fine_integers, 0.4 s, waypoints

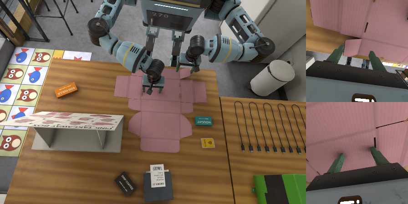R 510 -25 15, 1 0 -100, 12 -99 0, 80. L 367 142 61, 0 -4 -100, 11 -99 4, 77. Base. Camera 984 -17 889, -42 1 -91, -15 99 8
50993,-2531,1484,31350,1838,94,7982,36688,14178,6077,30935,1720,-85,7671,0,0,0

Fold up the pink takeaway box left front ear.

50904,-2529,490,31274,1827,28,8000,37489,8614,8213,29799,1624,58,7500,5,-1,-1
